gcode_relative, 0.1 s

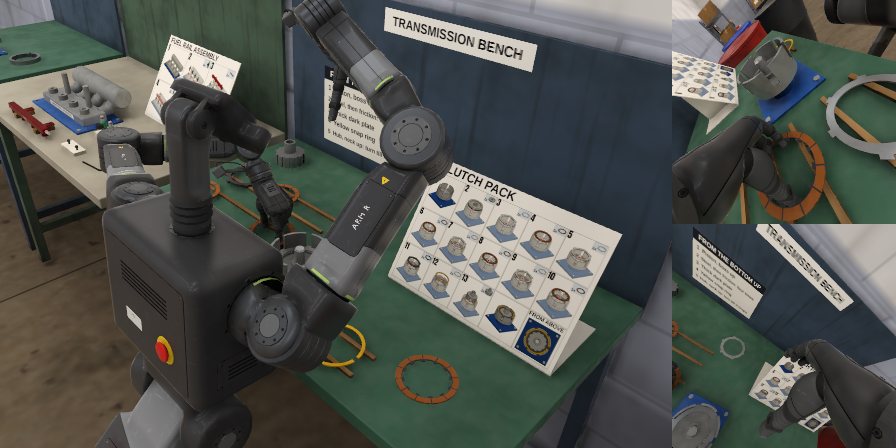R 435 49 1271, -1 0 -100, 100 0 -1, 96, tips 15 -12 123, 21 106 124, 4 106 125, -13 107 122, -28 104 102. L 395 286 871, 0 0 -100, 7 100 0, 46, tips 2 2 124, 17 -77 127, 5 -40 64, -9 -38 59, -21 -38 54. Base. Camera -355 -711 1713, 59 60 -55, 72 -69 2

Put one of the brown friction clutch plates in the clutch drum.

T2 G91 G1 X-2.2 Y-4.9 Z13.0 A-0.3 B0.2 C-1.0 S83.7
